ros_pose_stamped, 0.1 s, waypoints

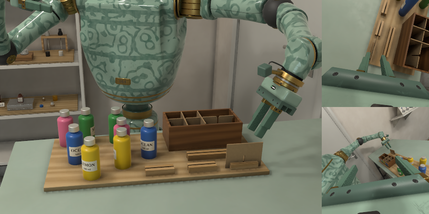R 413 -85 1226, -2 98 -18, 98 -2 -19, 110. L 542 496 961, 23 -43 -87, -88 -48 0, 30. Base. Camera 1441 506 1370, -89 -25 -38, -27 96 1
right_pose: {position: {x: 0.4128, y: -0.0853, z: 1.2258}, orientation: {x: -0.589, y: -0.491, z: -0.402, w: 0.500}}
right_gripper: {position: 0.1100}
left_pose: {position: {x: 0.5415, y: 0.4958, z: 0.9611}, orientation: {x: 0.831, y: -0.495, z: 0.217, w: 0.131}}
left_gripper: {position: 0.0299}
base: {forward: 0.0000, left: 0.0000, turn_left: 0.000}

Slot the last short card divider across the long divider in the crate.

right_pose: {position: {x: 0.4125, y: -0.0853, z: 1.2257}, orientation: {x: -0.589, y: -0.492, z: -0.402, w: 0.500}}
left_pose: {position: {x: 0.5471, y: 0.5039, z: 0.9611}, orientation: {x: 0.813, y: -0.525, z: 0.213, w: 0.133}}
base: {forward: -0.0001, left: 0.0000, turn_left: 0.001}
